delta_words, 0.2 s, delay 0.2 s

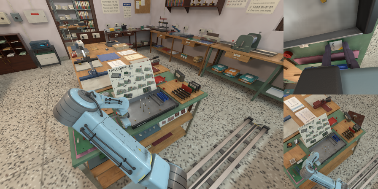R -125 651 495, 1 100 1, 52 1 -85, 28. Base. Camera 666, 0 62 79, 100 0 0

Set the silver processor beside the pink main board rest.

R right 0 open 15
